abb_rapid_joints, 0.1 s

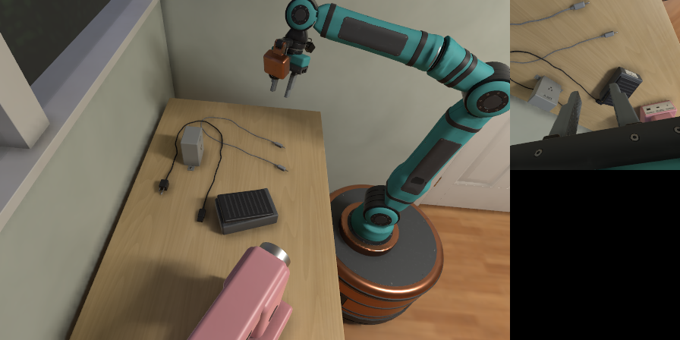R joints 15 -12 96 16 91 -71, 539 -64 302, 15 25 -96, -84 54 0, 40. Base. Camera 624 782 879, -2 -66 -75, -100 -4 6
MoveAbsJ [15.1,-12.2,95.7,16.2,91.3,-71.4], vmax, fine, tool0;
g_MoveTo 40.4;
Set_base [0.0,0.0,0.0];

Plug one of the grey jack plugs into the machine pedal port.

MoveAbsJ [16.3,-11.2,100.4,21.4,92.3,-94.2], vmax, fine, tool0;
Set_base [-0.1,-0.1,0.0];
